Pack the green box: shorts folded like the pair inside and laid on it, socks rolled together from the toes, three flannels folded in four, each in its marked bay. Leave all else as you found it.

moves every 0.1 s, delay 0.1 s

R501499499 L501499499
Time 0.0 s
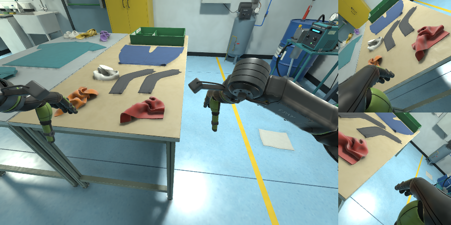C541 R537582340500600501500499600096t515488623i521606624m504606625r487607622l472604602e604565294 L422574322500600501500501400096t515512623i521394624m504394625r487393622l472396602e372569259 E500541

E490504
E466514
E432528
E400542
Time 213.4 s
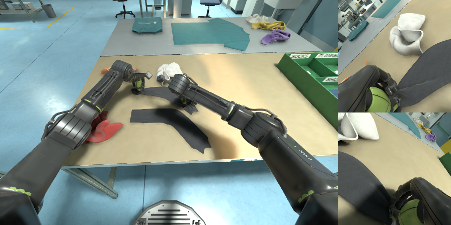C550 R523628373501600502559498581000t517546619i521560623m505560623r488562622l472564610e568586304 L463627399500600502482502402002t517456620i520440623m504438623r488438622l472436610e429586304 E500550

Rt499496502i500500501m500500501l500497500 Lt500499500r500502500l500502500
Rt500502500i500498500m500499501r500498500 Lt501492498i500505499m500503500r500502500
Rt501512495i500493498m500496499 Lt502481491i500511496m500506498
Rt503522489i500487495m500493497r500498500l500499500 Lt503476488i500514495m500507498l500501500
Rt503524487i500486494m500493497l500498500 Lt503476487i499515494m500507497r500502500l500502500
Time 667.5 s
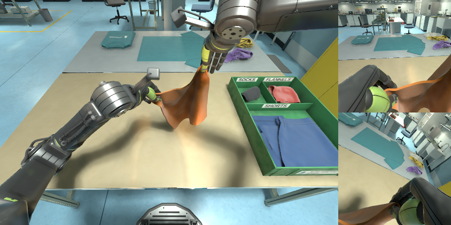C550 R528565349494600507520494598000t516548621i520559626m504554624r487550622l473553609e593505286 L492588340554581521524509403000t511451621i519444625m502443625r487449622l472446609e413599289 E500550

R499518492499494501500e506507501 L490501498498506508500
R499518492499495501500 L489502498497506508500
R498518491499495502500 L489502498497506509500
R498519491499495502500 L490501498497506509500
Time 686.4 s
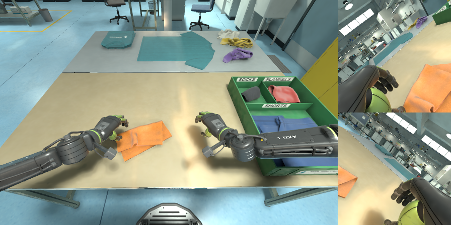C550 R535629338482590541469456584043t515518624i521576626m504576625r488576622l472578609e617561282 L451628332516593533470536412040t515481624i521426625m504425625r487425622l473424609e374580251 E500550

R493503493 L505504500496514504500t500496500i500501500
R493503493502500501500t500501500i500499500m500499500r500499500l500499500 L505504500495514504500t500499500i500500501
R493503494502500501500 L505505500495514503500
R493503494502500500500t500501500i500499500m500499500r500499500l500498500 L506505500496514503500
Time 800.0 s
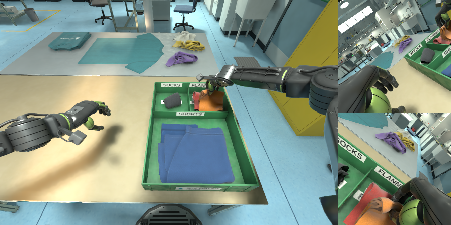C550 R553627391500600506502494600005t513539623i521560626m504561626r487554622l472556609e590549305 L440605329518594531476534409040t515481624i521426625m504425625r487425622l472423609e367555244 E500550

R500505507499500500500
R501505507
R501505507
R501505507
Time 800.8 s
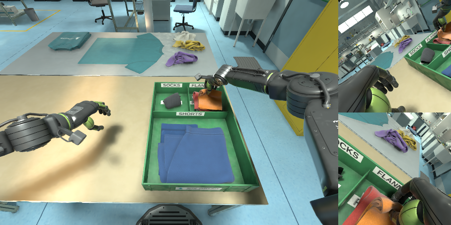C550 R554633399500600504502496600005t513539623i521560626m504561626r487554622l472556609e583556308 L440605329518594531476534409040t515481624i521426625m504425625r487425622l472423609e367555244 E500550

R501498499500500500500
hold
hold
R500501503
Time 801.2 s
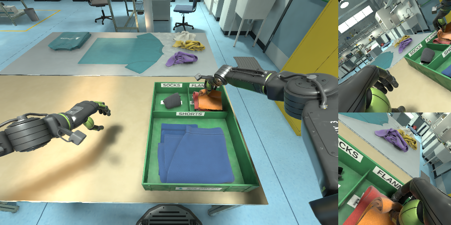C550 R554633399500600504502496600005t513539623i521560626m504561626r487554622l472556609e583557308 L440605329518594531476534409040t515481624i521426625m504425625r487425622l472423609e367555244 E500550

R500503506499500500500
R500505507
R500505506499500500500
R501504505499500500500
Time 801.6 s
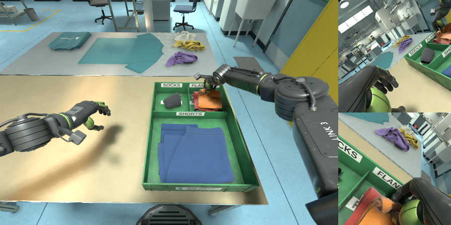C550 R553635402500600502502498600005t513539623i521560626m504561626r487554622l472556609e579559309 L440605329518594531476534409040t515481624i521426625m504425625r487425622l472423609e367555244 E500550

R501504504
R500503504
R500503504499500500500
R501501502
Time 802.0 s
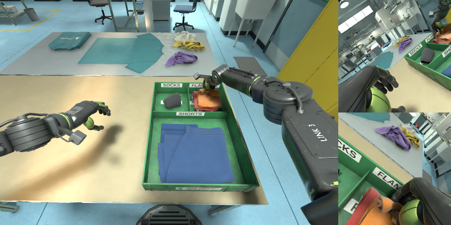C550 R553637405500600501502499600005t513540623i521560626m504561626r487554622l472556609e574564310 L440605329518594531476534409040t515481624i521426625m504425625r487425622l472423609e367555244 E500550

hold
hold
hold
hold
hold
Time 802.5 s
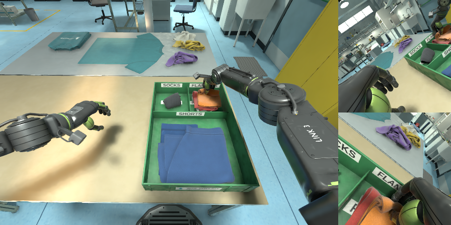C550 R553637405500600500502500600005t513540623i521560626m504561626r487554622l472556609e571565310 L440605329518594531476534409040t515481624i521426625m504425625r487425622l472423609e367555244 E500550

R501499498
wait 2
R501498498t504515495
R501497498i500489496
Rt503510497i500491497m501495498r500501500l500501500
R501498498t502499500i500499499m500500499r500506500l500507501
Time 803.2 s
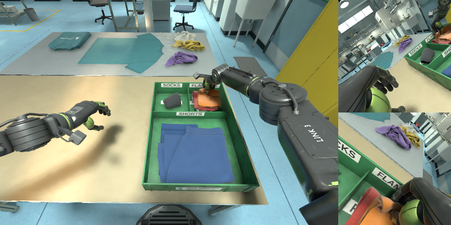C550 R554637405500600500502500600005t513539623i522560626m504561626r487554622l472556609e572565310 L440605329518594531476534409040t515481624i521426625m504425625r487425622l472423609e367555244 E500550

R501498498t502492501i499503499m500502499r500508500l500507500
R501497498t502490501i499504499m500503499r500509500l500507500
R501497499t502489501i499506500m500505500r500507500l500508500
R501497499t501490500i500506500m500506500r500506500l500508500
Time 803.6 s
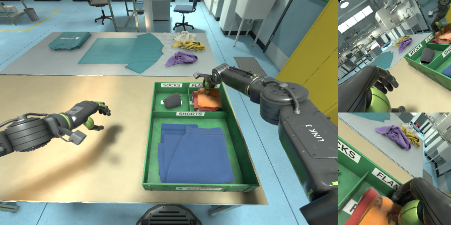C550 R554637405500600500502500600015t515532624i521563625m504563625r487562622l472563609e572564310 L440605329518594531476534409040t515481624i521426625m504425625r487425622l472423609e367555244 E500550

Rt500494500i500505500m500505500r500505500l500507500
R500497498t499496500i500505500m500505500r500506500l500506500
Rt500497500m500504500
R501497498t500498500l500503500
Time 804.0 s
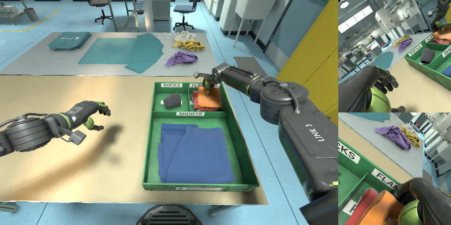C550 R553636405500600500502500600033t515523624i521571625m504570625r487571622l472573609e572564310 L440605329518594531476534409040t515481624i521426625m504425625r487425622l472423609e367555244 E500550

hold
hold
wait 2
R501497499501500500500t500496500i500505500m500504500r500505500l500504500
R501495500502500500500t500494500i500507500m500506500r500507500l500506500
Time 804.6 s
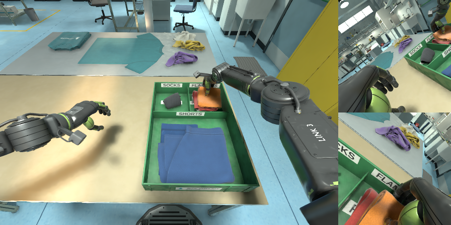C550 R553636405500600500502500600036t515521624i521572625m504572625r487572622l472575609e572564310 L440605329518594531476534409040t515481624i521426625m504425625r487425622l472423609e367555244 E500550

R501494501502500500500t500492500i500508500m500508500r500508500l501507500
R501495501502500500500m500505500
R500495500503500500500t500492500i500507500m500507500r500507500l500507500
R501494500503500500500t500495500i500504500r501505500l500505500e501494501
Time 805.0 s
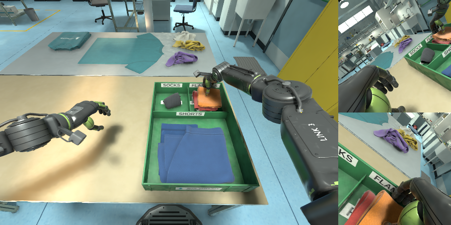C550 R554634406500600503502497600052t515513624i521581625m504581625r487581622l473583609e573563310 L440605329518594531476534409040t515481624i521426625m504425625r487425622l472423609e367555244 E500550

R501490499t500496500i500504500m500504500l500502500
R501487498502500500500t500498500m500502500r500502500l500501500
R502486497503500500500
R502485496t500499500i500501500l500502500
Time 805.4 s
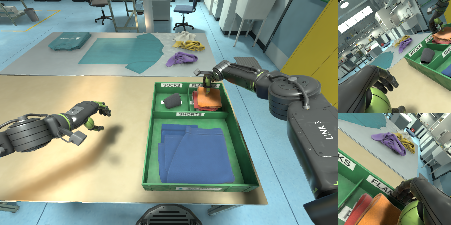C550 R554630407501600507502493600062t515508624i521585625m504586625r488586622l472588609e575559310 L440606329518594531476534409040t515481624i521426625m504425625r487425622l472423609e367555244 E500550

R502485496502500500500
R502485495503500500500
R502482489
R504479482502500501500
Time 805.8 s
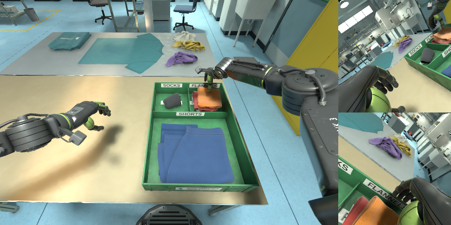C550 R554624405501599511502489599063t515508624i521586625m504586625r487586622l472589609e580554309 L440606329518594531476534409040t515481624i521426625m504425625r487425622l472423609e367555244 E500550

R505478478502500500500e524476489
R504478477502500500500e520476490
R504478477502500500500
R504477478502500500500
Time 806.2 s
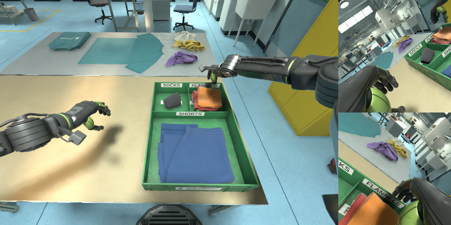C550 R555615397501599515502485599063t515508624i521586625m504586625r487586622l472589609e590544305 L440605329518594531476534409040t515481624i521426625m504425625r487425622l472423609e367555244 E500550

R504479478501500500500
R503479480501500501500
R502486487501500500500
hold
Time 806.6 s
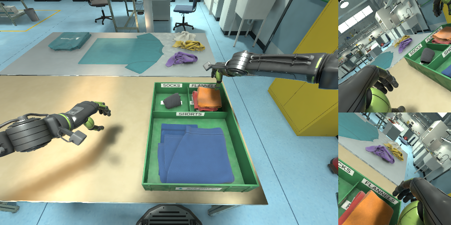C550 R557606389500598517502483598063t515508624i521586625m504586625r487586622l472589609e599537299 L440606329518594531476534409040t515481624i521426625m504425625r487425622l472423609e367555244 E500550

hold
hold
hold
R503496494t500499500i500501500m500502500r500501500l500501500 L500498498t500502500i500499500m500499500r500499500l500498500
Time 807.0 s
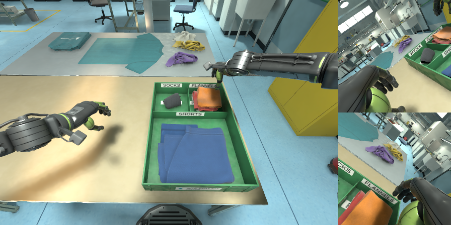C550 R557606389501598517502483598063t515508624i521586625m504586625r487586622l472589609e600537298 L440606329518594530476534409040t515481624i521426625m504425625r487425622l472423609e367555244 E500550

R505493489501499501500t500497500i500503500m500503500r500503500l500502499 L500497498t500504500i500496500m500496500r500496500l500495500
R508490486502499501500 L500496498t500504500
R509489483502499500500t500496500i500504500m500504500r500504500l500504499 L500496498t500505500i500495500m500495500r500495500l500495500
R511488479502498500500 L499496498t500505500i500496500m500496500r500495500l500496500
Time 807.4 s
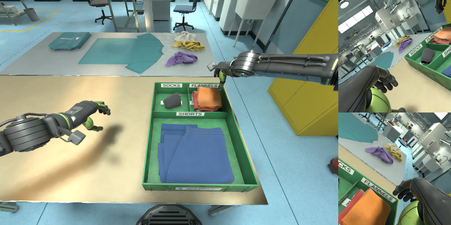C550 R559603384500598519501481598068t515505624i521589625m504589625r487589622l473588609e604536295 L439605329518594531476534409047t515484624i521422625m504422625r487421622l472419609e367554244 E500550

R512487476502498500500t500495500i500504500m500505500r500504500l499507498e520495480 L499495497t500505500i500495500m500495500r500495500l500496500
R514486473503498500500e522495476 L499495497t500506500i500494500m500494500r500494500l501497500
R514487469503498501500t500495500i500505500m500504500r500505500l500505498 L498495497l501497500
R515487466502497501500m500503500e527507468 L498495497t500507500i500493500m500493500r500493500l500495499
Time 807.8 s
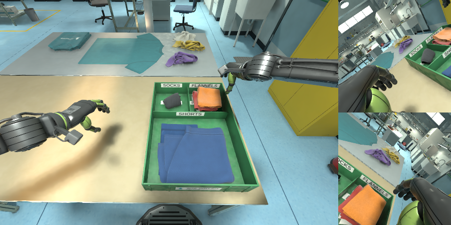C550 R563598376500597523499477597077t515501624i521593625m504593625r487593622l472594607e613534286 L439604329518594531476534409058t515490624i521416625m504416625r487416622l472414609e367554242 E500550

R516487465502497500500t500495500i500505500m500505500r500505499l500504498e527512465 L498495497t500505500i500495500m500496500r500496500l500498500
R518488464503497500500e525512462 L498495497t500508500i500492500m500493500r500493500l500494498
R518490462503497500500t500495500i500504500m501505500r500505500l500504498e523509458 L498494497t500505500i500495500l500495498
R518491461502498500500i500503500 L498494497t500508500i500493500m500492500r500492500l500492497
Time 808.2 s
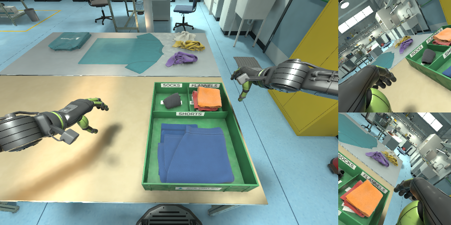C550 R570593361498596527495473596088t515495624i521599625m503598625r487599621l473597606e625538270 L438602328518594531476534409073t515497624i521409625m504409625r487409622l472409608e366553240 E500550

R517492461502498501500t500496500i500504500m500504500r500504500l499505498 L498495497
R516493463502498501500 L498495498t500507500i500493500m500493500r500493500l500493497
R515494465502498500500t500497499i500503499m500504500r500503500l500503498 L498495498t500505500m500494500r500494500l499494497
R514496467502498500500 L498496498t500505499i500496499m500494500r500494500l499494497
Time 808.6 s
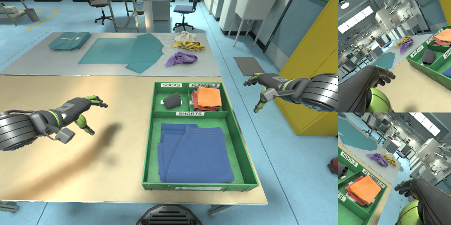C550 R578589344497595532492468594096t515490624i521604625m504603625r487604622l472601604e633544251 L437599327517594531476534409093t515507624i521398625m504400626r487399622l473401605e366552239 E500550

R512497470502498500500t500498500r500503500 L499497498t500504499i500497499m500495500r500495500l499495497
R510497476501498500500i500501500m500501500 L499497498
R508498482
R504499490500499500500 L499498499
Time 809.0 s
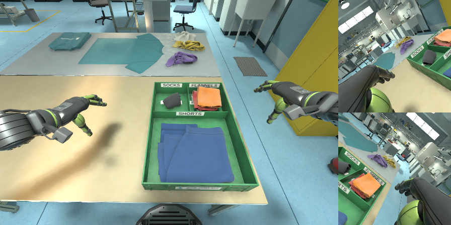C550 R583588333496594534489466593096t515488623i521606624m504606625r487607622l473601604e634554234 L436598327517594531476534409096t515511623i521396625m504394626r487393622l472398603e366551238 E500550

R501499496
R500499499500500500500
hold
hold
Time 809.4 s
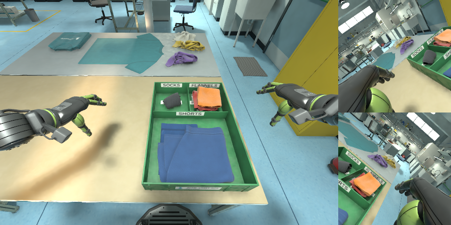C550 R584588331496594534489466593096t515488623i521606624m504606625r487607622l473601604e634556230 L436598327517594531476534409096t515512623i522395625m504394626r487393622l472398604e366551238 E500550

hold
R499500500 L499500500
R499500501
hold
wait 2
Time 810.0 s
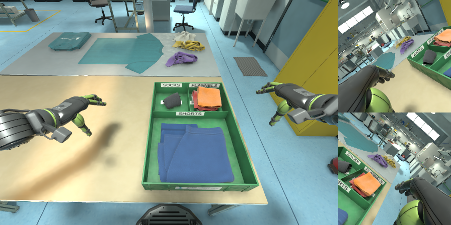C550 R584588331496594534489466593096t515488623i521606624m504606625r487607622l473601604e634556230 L436598327517594531476534409096t515512623i522395625m504394626r487393622l472398604e366551238 E500550

hold
hold
hold
hold
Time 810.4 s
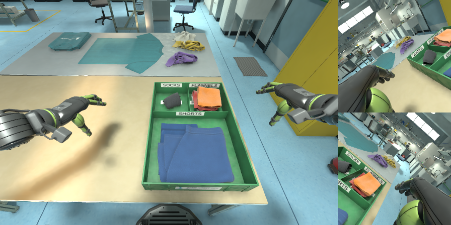C550 R584588331496594534489466593096t515488623i521606624m504606625r487607622l473601604e634556230 L436598327517594531476534409096t515512623i522395625m504394626r487393622l472398604e366551238 E500550

hold
hold
hold
hold
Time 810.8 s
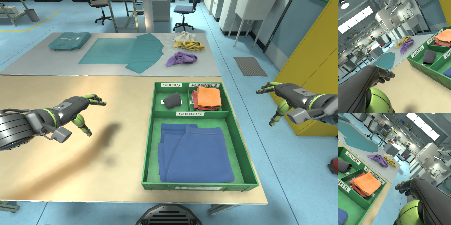C550 R584588331496594534489466593096t515488623i521606624m504606625r487607622l473601604e634556230 L436598327517594531476534409096t515512623i522395625m504394626r487393622l472398604e366551238 E500550

done
